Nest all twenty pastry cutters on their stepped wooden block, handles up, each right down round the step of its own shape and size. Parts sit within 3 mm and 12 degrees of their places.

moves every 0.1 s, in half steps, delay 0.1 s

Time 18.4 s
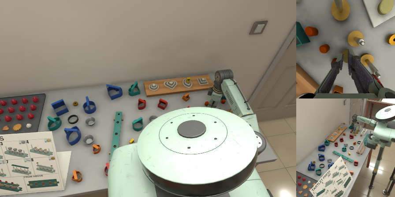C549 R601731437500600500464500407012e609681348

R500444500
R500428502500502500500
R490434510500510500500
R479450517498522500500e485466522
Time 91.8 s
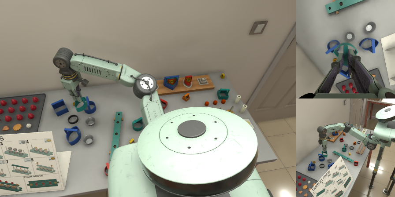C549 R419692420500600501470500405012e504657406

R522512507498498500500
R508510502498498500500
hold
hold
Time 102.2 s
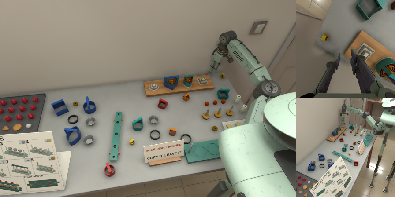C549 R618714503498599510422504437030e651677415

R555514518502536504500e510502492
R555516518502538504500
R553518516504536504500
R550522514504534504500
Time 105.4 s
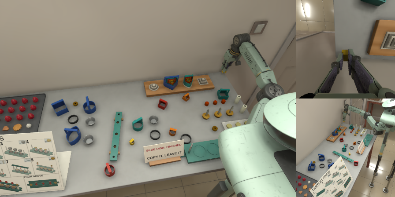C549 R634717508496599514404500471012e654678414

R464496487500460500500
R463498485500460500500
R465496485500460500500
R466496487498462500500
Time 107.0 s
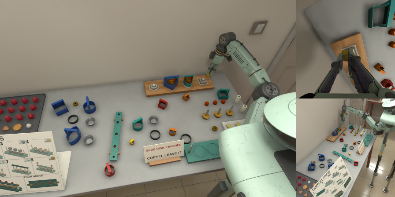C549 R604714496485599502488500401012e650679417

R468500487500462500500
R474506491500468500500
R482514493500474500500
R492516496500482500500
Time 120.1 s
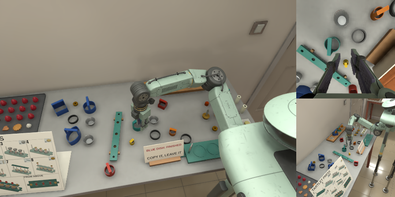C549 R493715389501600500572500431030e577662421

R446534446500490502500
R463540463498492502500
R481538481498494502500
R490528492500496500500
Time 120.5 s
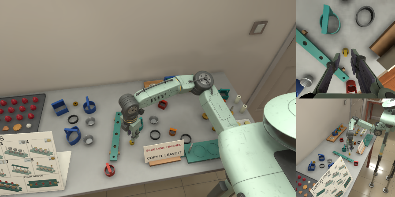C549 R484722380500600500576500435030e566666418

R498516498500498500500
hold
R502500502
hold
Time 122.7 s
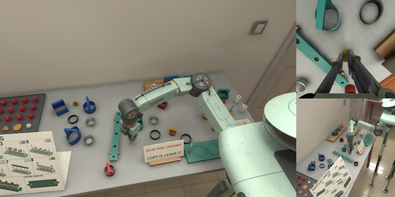C549 R484724380500600500578500437012e566666418

R514416547500516500500
R522440571500520500500
R529466591500520500500
R533488601500520500500e553500518
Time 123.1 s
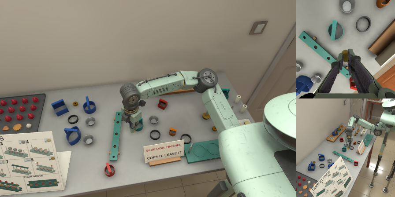C549 R488709391500600500570500429012e574661420

R533502601500520500500e549502516
R534508603500520498500e545506516
R532508603500520498500e542508513
R533506601500520500500e536508511
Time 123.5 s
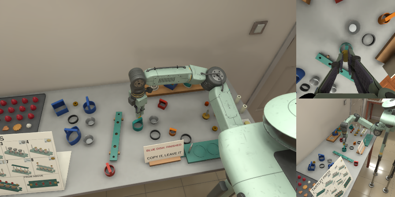C549 R494709413500600499559499419012e584662423

R533506601502520500500e534512511
R534508603502520500500e528510509
R533508601500520500500e522508507
R532506605500522500500e516510507
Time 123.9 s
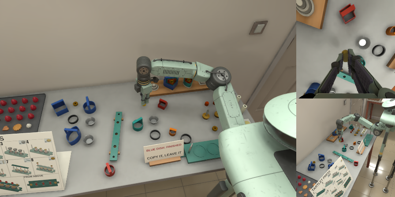C549 R501711434500600499547499412012e590664425

R532506603502520500500e510510506
R533506601502520500500e504510504
R532506603502520500500e496512504
R533508601502520500500e492514504
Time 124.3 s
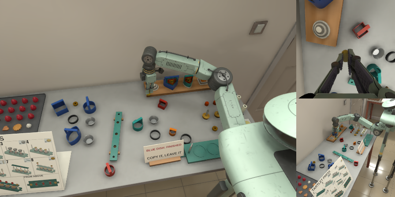C549 R508712456500600499533499406012e591667426

R529510591500518500500e484512503
R525512579502516500500
R518516563502512498500
R511518538502508500500
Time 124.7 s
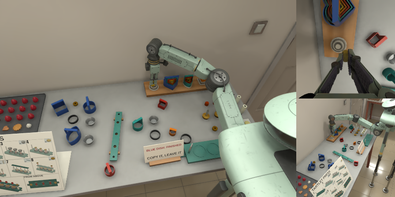C549 R514714475500600499521499402012e588670427

R505516522502506500500
R502510508
hold
R498500500
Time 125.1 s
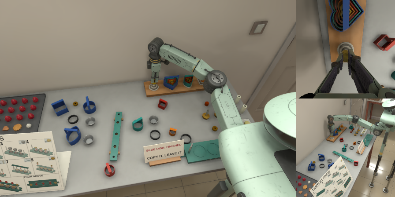C549 R515717479500600499517499402012e587671427

hold
R500500500
R500510500
R500518500
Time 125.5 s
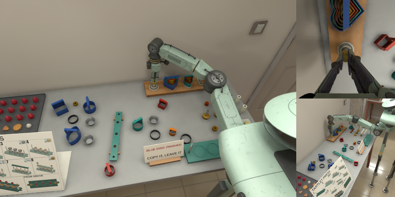C549 R515717479500600500517500402012e587671427

R500520500
R500516500
R500510500
R500506500
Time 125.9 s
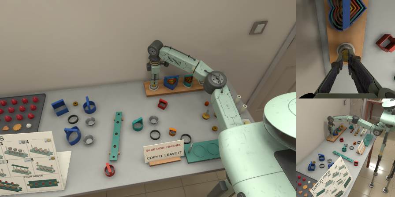C549 R515721479500600500517500402012e588673428

hold
hold
hold
R500500500500500500510
hold
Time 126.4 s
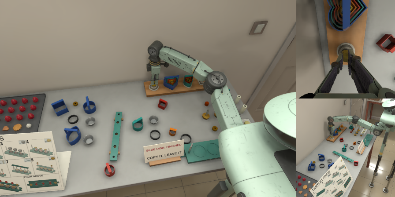C549 R515721479500600500517500402012e588673428

hold
R500500500
hold
hold
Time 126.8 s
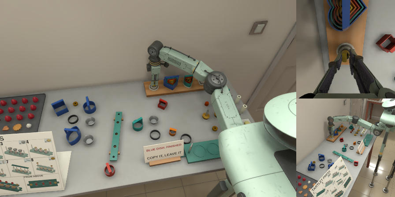C549 R515721479500600500517500402021e588673428

R500500500500500500512
hold
R500500500
hold
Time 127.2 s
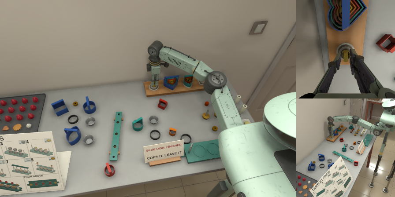C549 R515721479500600500517500402031e588673428

hold
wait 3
R500484500500500500496
R502466494500502500500
R507448476500506500500e512466492
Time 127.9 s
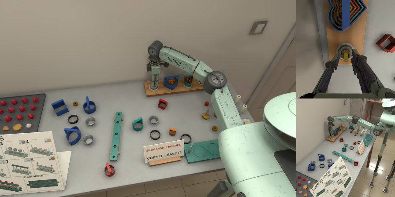C549 R515719479500600499517500402033e588672428

R514444454500510500500e534460491
R521460427500514500500e560464494
R527480401500516500500e580470495
R532498391498518500500e582476493
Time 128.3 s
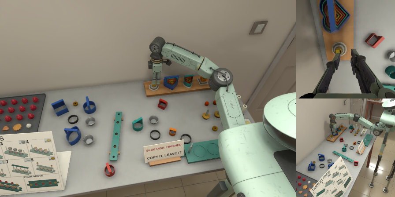C549 R518710467500600500509500400030e600664426

R534508389498518500500e574480491
R532512387498518500500
R532514385498518500500e558510498
R532512385498518500500e550514498
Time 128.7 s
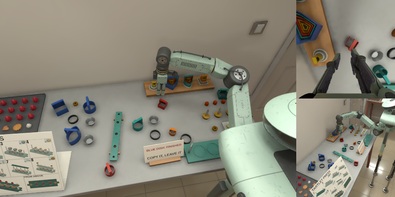C549 R525711444500600501496501400030e614662424

R534512387496518500500e542504493
R532512389496518500500e536494489
R532512387498520500500e530514499
R532514389498520500500e522516501
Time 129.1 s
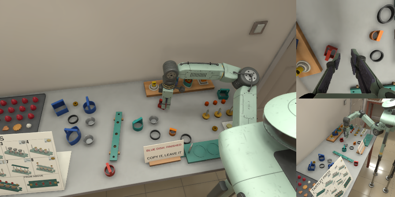C549 R532714421500600501483501401030e623663423

R530514395498518500500
R525516411498514498500
R520518429498512498500e502508502
R512520454498508500500e498526510
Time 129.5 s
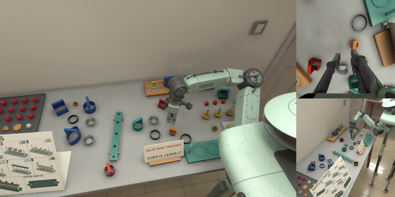C549 R538717400500600501472501404030e625663423

R507518474498506500500e496532514
R502512488e496520510
Re500506504
hold
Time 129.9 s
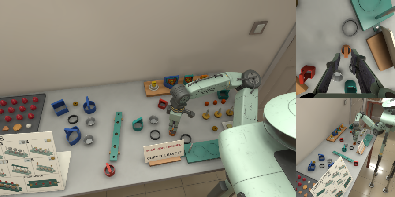C549 R540720395500600501468501405030e625667424

hold
R500512500498500500492
R500526500500498500500
R500532500500498500500
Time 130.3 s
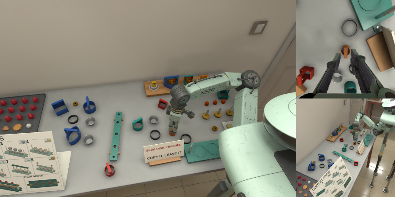C549 R540723395500600500469500405023e625668425

R500528500
R500520500
R500512500500500500488
R500506500500502500500
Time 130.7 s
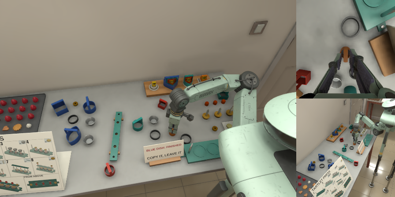C549 R540727395500600500469500405019e624671426

R500502500500504500500
hold
hold
R500484500
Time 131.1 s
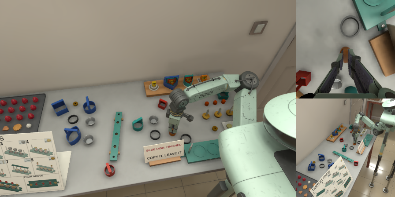C549 R540727395500600500467500405012e625671426

R500466500
R498442504e502470490
R496426510500498500500
R491414530500492500500
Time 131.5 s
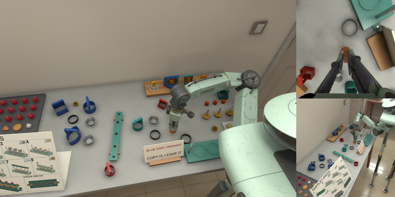C549 R539716396500600500468500405012e625666424

R484418553500486500500
R477440579500484500500
R473466597500482500500e480506507
R470488607500482500500e474514511
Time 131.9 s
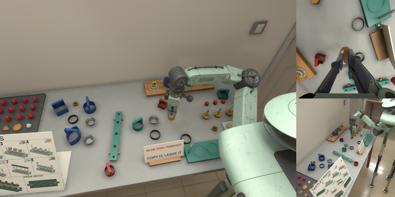C549 R535703411500600499478499402012e621665424

R468498613502482500500e470516513
R466504613502482500500e464516513
R468504611502482500500e460514511
R468504613502482500500e454512510
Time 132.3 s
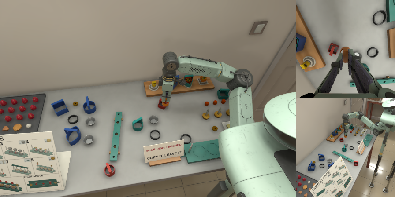C549 R528703434500600499491499400012e614668427

R468504613502482500500e450510508
R468504611502482500500e444508506
R468504609504482500500e438506504
R468504609504482500500e428504502
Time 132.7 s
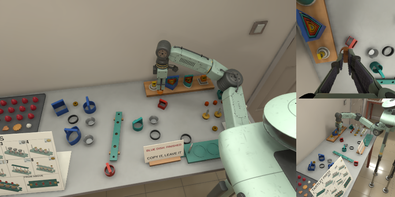C549 R522703457500600499504499400012e602670428

R468506605504482500500e422504497
R473512589502486500500e426506493
R479514573504488500500e438502492
R486516548504492500500
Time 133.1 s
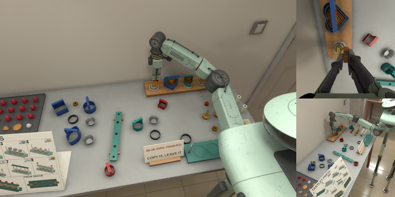C549 R516704475500600499514499401012e586670427

R491518528504494500500
hold
hold
hold
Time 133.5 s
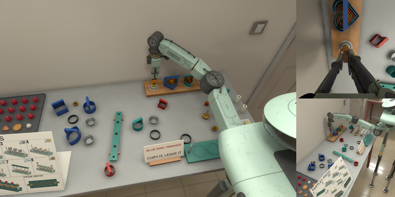C549 R515707479501600500517500401012e584671426

R500516502
R500534502
R500540502
R500536500
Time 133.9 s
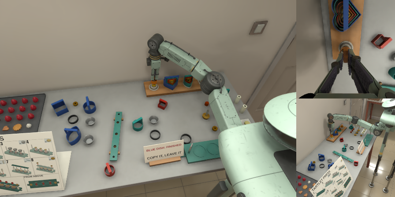C549 R515712479501600500517500401012e585674428

R500530498
R500524498
R500516500
R500510500
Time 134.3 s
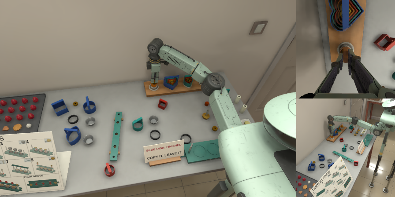C549 R515717479500600500517500401012e587677429

hold
hold
hold
R500500500500500500510
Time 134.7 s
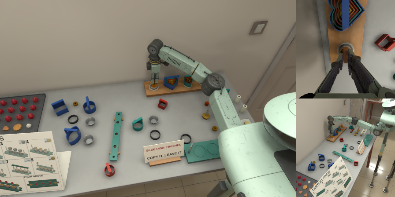C549 R515718479500600500517500401012e587678429

hold
hold
hold
hold
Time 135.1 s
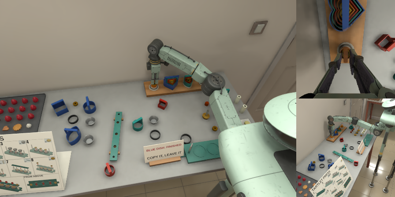C549 R515718479500600500517500401022e587678429

hold
R500484500500500500508
R496468494500502500500
R489456472500508500500
R478456447500516500500e502474494
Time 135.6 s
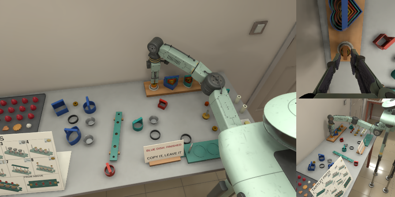C549 R514712476500600500515500401030e586675428

R469468423500522500500e508480496
R461484405500526500500e508488498
R458498394498528500500e504494498
R454504390498528500500e494496498
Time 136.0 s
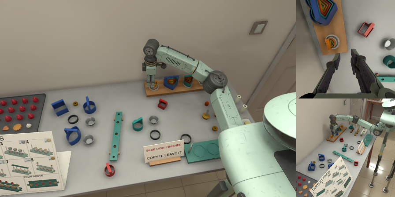C549 R506708458500600501497501400030e588672427

R454506392498528500500e488494496
R454506392498528500500
R456504392498528500500
R456504392498528502500
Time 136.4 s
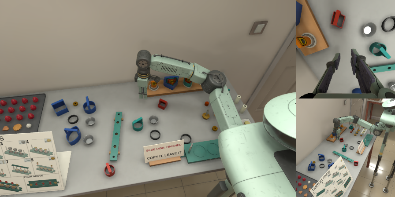C549 R497709435501600501477501403030e584671426

R456504394498528502500e466488489
R458504396498528500500
R458504394500528500500
R456506392500528500500
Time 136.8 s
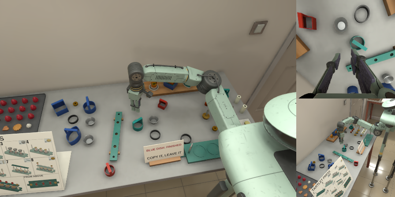C549 R488710413500600501457501410030e576669423

R456506394498528500500e447488476
R456504394498528500500e445484472
R456504394500528500500e443486468
R456504392500528502500e439488464
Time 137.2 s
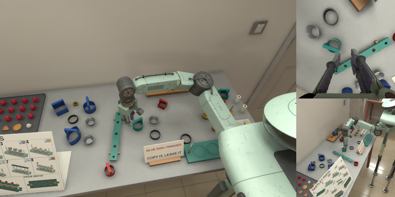C549 R479711391501600501440501420030e564666417

R456504394500528502500e437490460
R456504392498528500500e437490456
R456504394498528500500e434492450
R458504394500528500500e436492446
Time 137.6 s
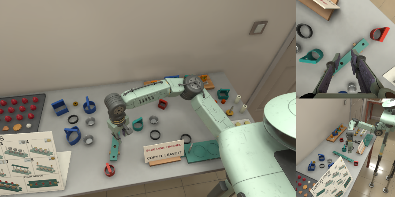C549 R470712368501600500425501434030e550664408

R459504399500526502500e440494444
R459506401500526502500e442498442
R463512413498524502500e450502446
R470514431498518502500
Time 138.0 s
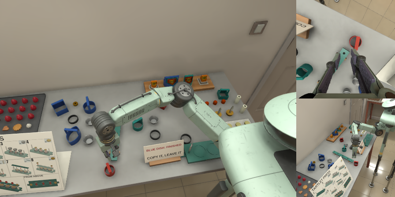C549 R462714348500600500414501449030e538663395

R481516457500512502500
R491516476500508500500
R494512490
hold
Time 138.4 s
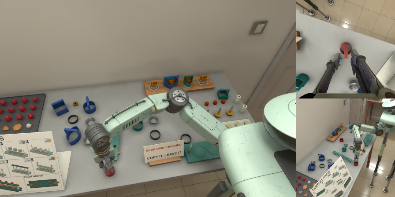C549 R460717341500600500411500455030e534664391

hold
hold
hold
R502514500500500500492
R502526500
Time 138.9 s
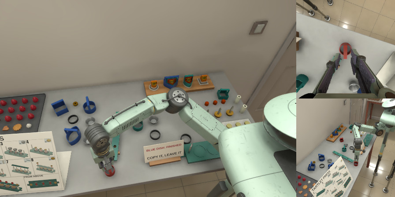C549 R460717341500600500411500455029e534665391

R500532500
R500530500500498500500
R502522500
R500514500500500500488
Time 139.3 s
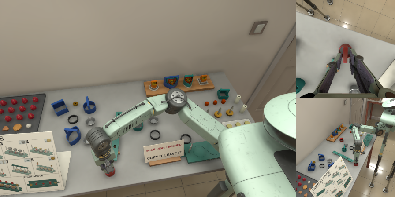C549 R460723341500600500411500454022e534668393

R500506500500502500500
R500502500500504500500
hold
hold
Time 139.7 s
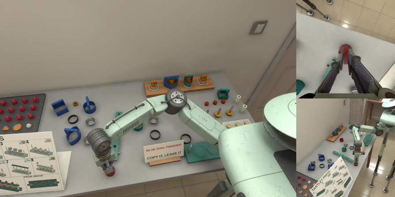C549 R460724341500600500410500456012e534668393

R500484500e502486496
R500464500e504478494
R502440502e508470492
R504426510500496500500e510468492
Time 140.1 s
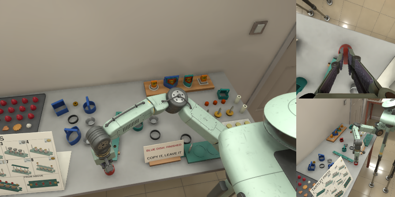C549 R460717341500600500410500456012e534664392

R511414530500488500500e522466505
R522414553500478500500e533468519
R533438577500474500500e547478540
R539466595500472500500e554492554
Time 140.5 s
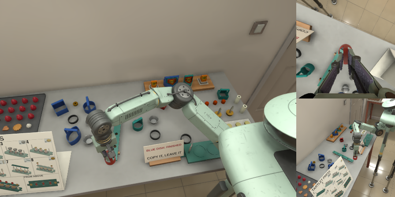C549 R464701352499600500417500444012e541658396

R540488603500472500500e558502558
R542498604500474498500e558508556
R544500604500474498500e560512554
R542498606502474500500e560512550
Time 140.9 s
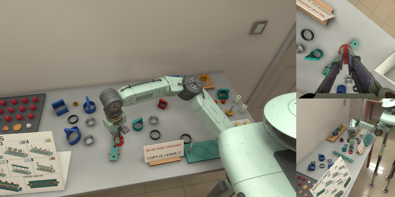C549 R473699374500600500430499429012e554659408

R542500606502472500500e559514544
R542500606500472498500e557516540
R544500606500472498500e555514536
R544500608500474500500e553512532
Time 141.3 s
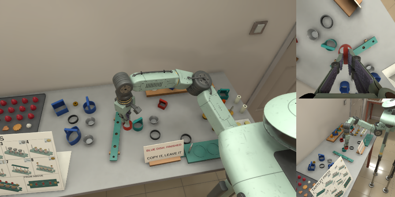C549 R481699396500600500445499416012e566662417

R544498608502472500500e553514528
R544498606502472500500e547514524
R542500604502474498500e543512520
R544500606500474498500e539512517
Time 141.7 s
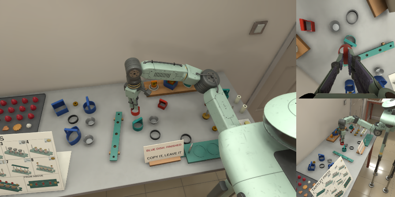C549 R491699418500600500463500407012e577665423

R542498608500472500500e536510513
R542500604502472500500e532510511
R542500604502472500500e526508509
R544498606502472500500e524504507
